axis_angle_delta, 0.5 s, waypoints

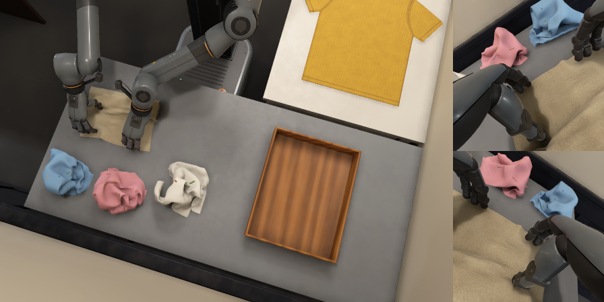R 583 -206 20, -3 17 -99, 100 4 -2, 70, tips 17 4 124, 27 90 125, 6 90 125, -16 90 121. L 587 -58 20, -2 -17 -99, -100 3 2, 82, tips 17 3 124, 28 -97 125, 6 -94 125, -17 -97 121. Base. Camera 783 347 1165, -19 -6 -98, -30 95 0

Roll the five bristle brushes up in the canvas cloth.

right position: 0.2 0.0 -0.1; rotation: 0.04 1.00 0.00 2.1; gripper: 9.6; thumb: 0.0 -1.3 -0.1; index: 0.1 1.2 0.0; middle: 0.0 1.8 -0.1; ring: -0.2 1.4 0.0
left position: 0.0 0.1 -0.2; rotation: -0.04 0.98 0.20 0.3; gripper: 8.5; thumb: 0.0 0.0 0.0; index: 0.0 0.0 0.0; middle: 0.0 -0.5 0.0; ring: 0.0 0.1 0.0
base: 0.0 0.0 0.0
